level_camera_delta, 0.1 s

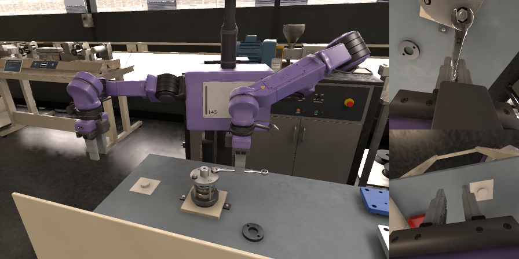R -312 386 686, 0 100 0, 32 0 95, 30. L 128 428 648, 0 100 1, 19 -1 98, 13. Base. Camera 557, -1 41 91, 100 2 0

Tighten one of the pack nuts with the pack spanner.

R500500500 L495499486499522501487 B500500500
